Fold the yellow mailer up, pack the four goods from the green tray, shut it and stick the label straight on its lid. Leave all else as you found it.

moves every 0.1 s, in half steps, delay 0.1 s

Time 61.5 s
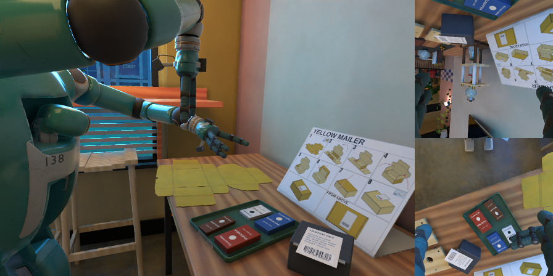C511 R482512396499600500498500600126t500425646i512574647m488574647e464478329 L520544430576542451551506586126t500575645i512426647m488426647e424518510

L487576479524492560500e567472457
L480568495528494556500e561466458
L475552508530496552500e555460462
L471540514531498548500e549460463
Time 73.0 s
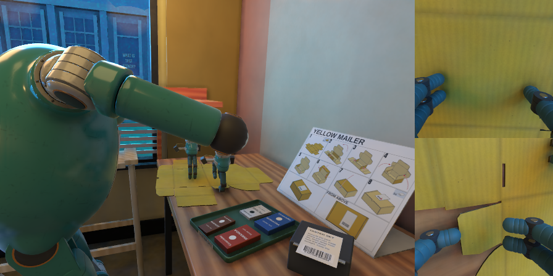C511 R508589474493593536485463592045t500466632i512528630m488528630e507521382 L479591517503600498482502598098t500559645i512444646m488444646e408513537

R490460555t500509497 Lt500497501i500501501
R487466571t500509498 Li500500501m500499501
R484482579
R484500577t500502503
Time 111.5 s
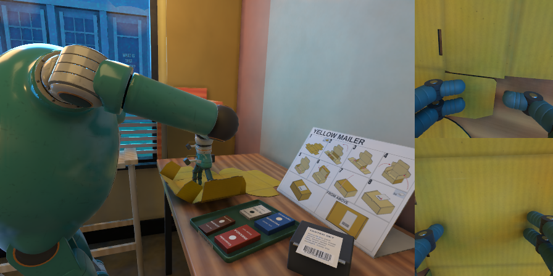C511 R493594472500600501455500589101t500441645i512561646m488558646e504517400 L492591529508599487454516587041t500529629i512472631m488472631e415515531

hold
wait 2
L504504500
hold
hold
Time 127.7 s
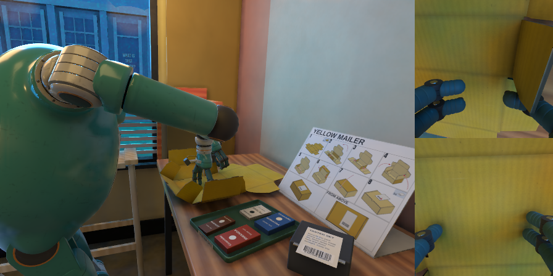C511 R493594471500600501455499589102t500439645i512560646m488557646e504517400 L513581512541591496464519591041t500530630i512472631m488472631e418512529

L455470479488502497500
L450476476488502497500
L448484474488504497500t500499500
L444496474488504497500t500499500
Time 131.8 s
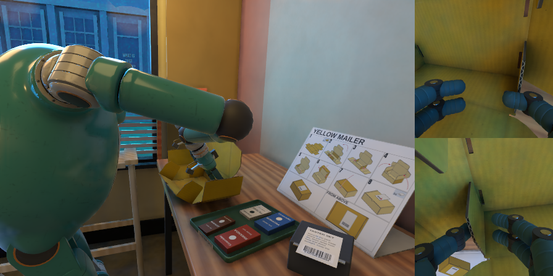C511 R509583456550585518466500594021t500480645i512518646m488519646e509513381 L490575501546587481471535589040t500529630i512472631m488472631e397512544

hold
hold
R502500502 Lt500505502
R504500502
hold
Lt500505503
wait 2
Rt500504500i500496500m500495500
R500500500
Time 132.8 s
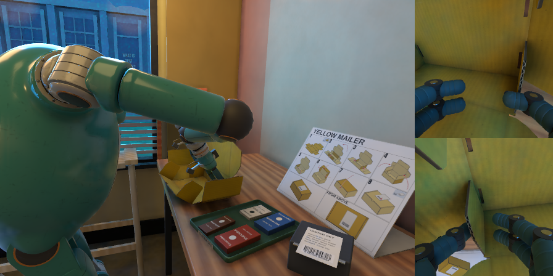C511 R510583457550585518466500594021t500480645i512518646m488519647e509513381 L490575501546587481471535589040t500529629i512472631m488472631e397512544

Rt500504500i500496500m500495500
Rt500504500i500496500m500495500
Rt500504500i500496500m500495500
Rt500505500i500496500m500495500
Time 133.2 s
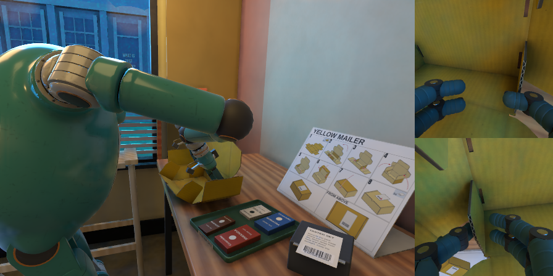C511 R510583457550585518466500594012t500484645i512514646m488514647e509513381 L490575501546587481471534589040t500529629i512472631m488472631e397512544

Rt500505500i500496500m500495500
Rt500505500i500496500m500495500
Rt500505500i500496500m500495500
Rt500499500i500496500m500499500 Lt500505504
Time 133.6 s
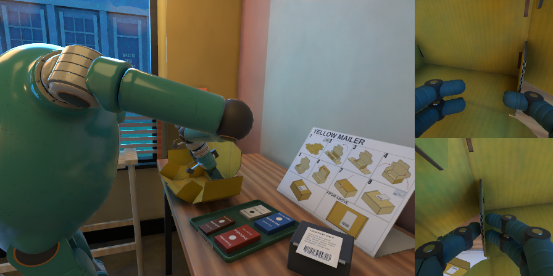C511 R510583457550585518466500594001t500490646i512509646m488508647e509513381 L490575501546587481471534589040t500529629i512472631m488472631e397512544

Ri500498500 L500510502
Rt500508497i500496498m500494497 L494484498
Rt500515493i500493496m500489495 L483458491500502504500t500504503e495468510
Rt500519491i500489495m500486494 L458454469505504512500e503458508
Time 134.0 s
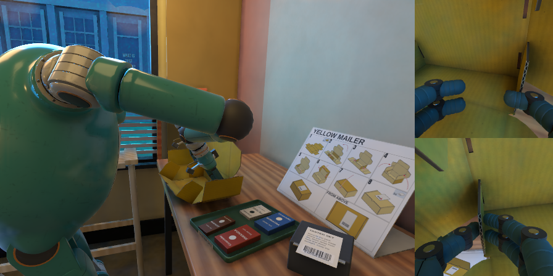C511 R510583457550585518466500594000t500491645i512507646m488507647e510513381 L489572501545587481471535589044t500533633i512472631m488472631e396509545

Ri500488495e502494502 L431476451510506523500t500497498
Rt500516492 L418494440514508527500t500496497
Rm500486493 L416496440514508529500t500496497
L416498440514508531500
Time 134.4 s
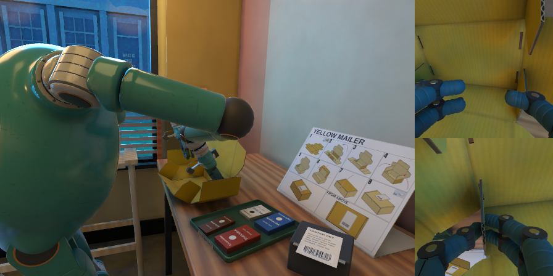C511 R510583457550585518466500594000t500492645i512507646m488507647e510512381 L474567490530595487471522593042t500531631i512472631m488472631e400503544

L416500440516508529500
L418508440514508527500
L422518446512506525500
L437542463509504519500e530518478
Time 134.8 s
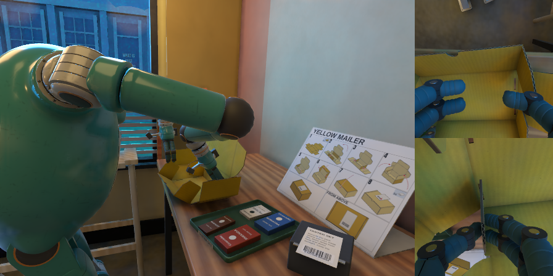C511 R510583457550585518466500594000t500492645i512507646m488507647e510512381 L455568477509600496473507596040t500529630i512472631m488472631e408503539

L453562479505502512500e513532485
L467572490
L476568496
L486544499
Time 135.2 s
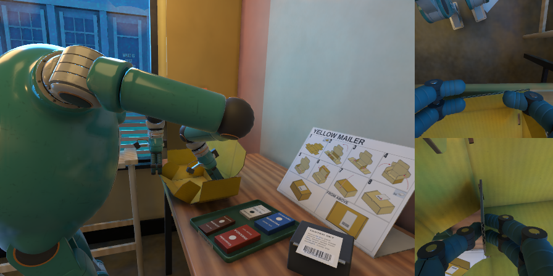C511 R510583457550585518466500594000t500492645i512507646m488507647e510512381 L446580473501600499474501597040t500529630i512472631m488472631e409508537

hold
hold
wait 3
L500498500
hold
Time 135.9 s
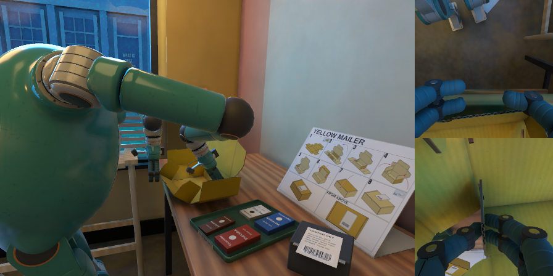C511 R510583457550585518466500594000t500492645i512507646m488507647e510512381 L444585473501600499474501597040t500529630i512472631m488472631e408512537

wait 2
Lt500501502i500498502m500498502
Lt500510509i500488510m500488509
Lt500526516i500472516m500472516
Lt500534514i500466513m500466513
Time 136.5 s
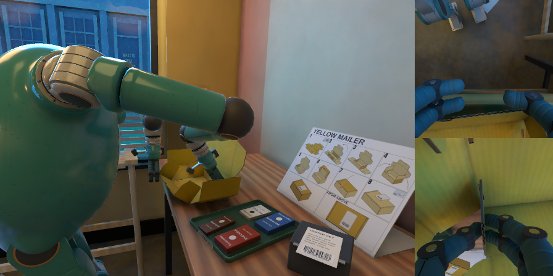C511 R510583457550585518466500594000t500492645i512507646m488507647e510512381 L444585473501600499474501597047t500532633i512468634m488468634e408512537

Lt500533506i500472506m500471506
Lt500521500m500485501
Lt500511498i500490499m500490499
Lt500504499
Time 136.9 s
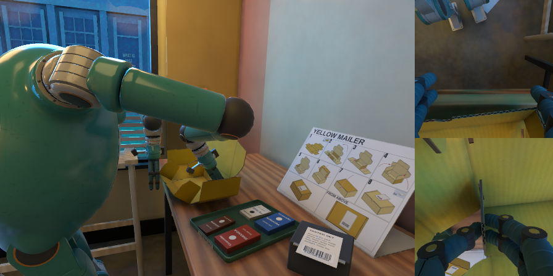C511 R510583457550585518466500594000t500492645i512507646m488507647e510512381 L444585473501600499474501597125t500573646i512431647m488431647e408512537

hold
Rt500523487i500483491m500480489 L508500505500502500500i500499500
Rt500527483i500480489m500476487 L523500516500504500500
Ri500479489 L535494521500504500500
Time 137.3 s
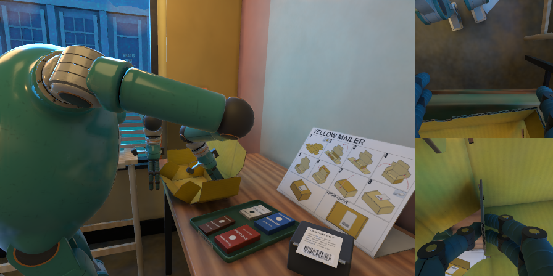C511 R510583457550585518466500594000t500492645i512506646m488506647e510512381 L445585474501600499475501597126t500575645i512426646m488426646e408511537

Rm500476486 L537484519
L537476515
L537472515
R500502500 L539474517
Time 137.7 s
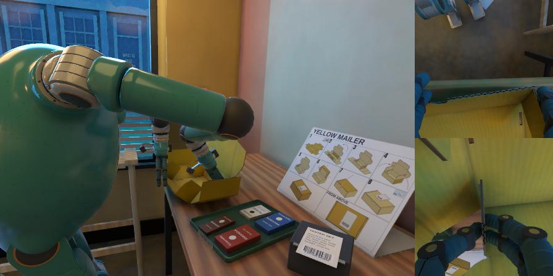C511 R510583457550585517466500594000t500492645i512506646m488506646e510512381 L453581477501600499477501597126t500575645i512426646m488426646e410508537

L543480521
L545488521
L545494521
L535496517
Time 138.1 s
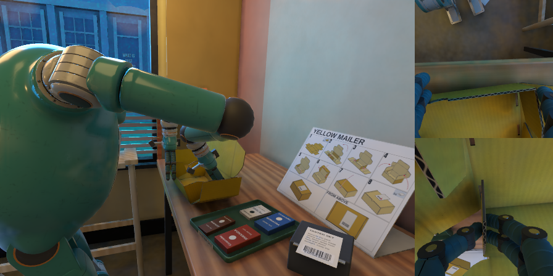C511 R510583457550585517466501594000t500492645i512507646m488506646e510512381 L460577481501600499477502597126t500575645i512426646m488426646e411505537

L520500507
L506502502502498500500
L502502500m500500501
hold
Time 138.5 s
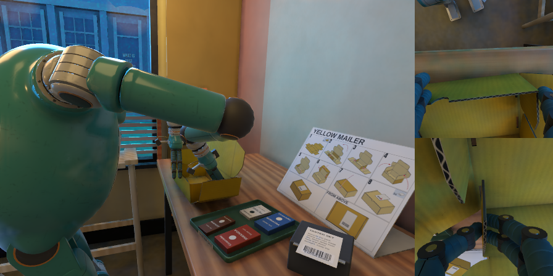C511 R510583457550585517466501594000t500492645i512507646m488506646e510512381 L465576483501600499477502597126t500576645i512426646m488426646e412505536

R494502500502500494500t500525485i500480490m500479489 Lm500501501
R490504497505506482500t500523487i500482491m500480490
R486506495508508473500t500522487i500483491m500481490
R488506497510506469500t500521488
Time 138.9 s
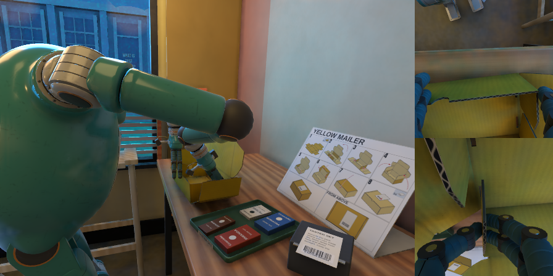C511 R510583456555582518468501595000t500492645i512507646m488506646e509514382 L465576483501600499477501597126t500576645i512426646m488425647e412505536

R490504497510504469500i500484492m500482491 Lt500499501m500502500
R494504500510502469500t500520489
R504500500500500498500t500521488i500485493m500483491 L500500500500500500500t500498501
R498502500
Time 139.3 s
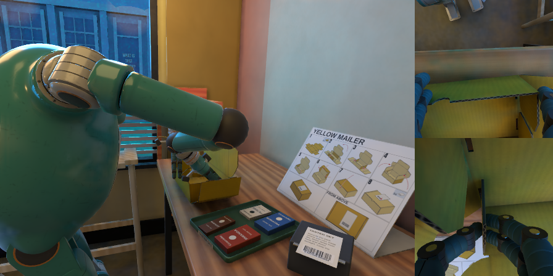C511 R509584456567572520471501596000t500492645i512507646m488506647e508518385 L465576483501600499477501597126t500576645i512426646m488427647e412505536

hold
hold
Lt500498500
Rt500522487i500484492m500481490 Lm500499500
R498498500500502504500t500527483i500480489m500478487 L506502502500500500500
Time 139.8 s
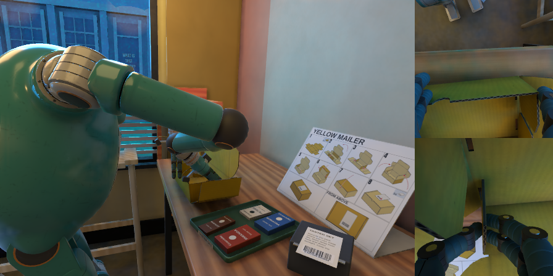C511 R509584456567572520471501596000t500492645i512507646m488506647e508518385 L465576483501600499478501597126t500575645i512426646m488427647e412505536

R498496500497506510500i500479489m500477487 L512502507500504500500t500498501
R498496502497506510500 L513502509500504500500
L513502509500504498500m500501500
L510502507
